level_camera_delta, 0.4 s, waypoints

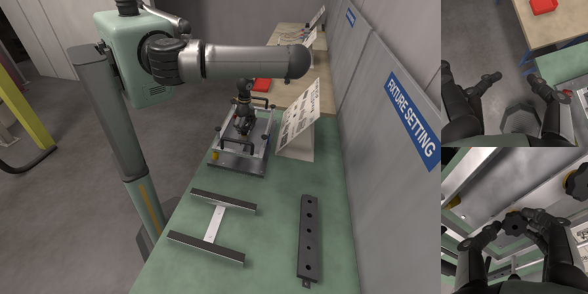R 104 632 865, 3 100 -1, 75 -2 66, 47, tips 0 -32 145, 23 20 144, 0 33 147, -23 25 146. L -90 529 1338, 39 81 43, 76 -2 -65, 44, tips 0 31 145, 23 -102 129, 0 -30 147, -23 -100 132. Base. Camera 772, -1 66 75, 100 2 0

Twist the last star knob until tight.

R502500500500463500507t500496500i500514502m500502500r500510500 L500500500500500500500t500500500i500500500m500500500r500496496 B500500500
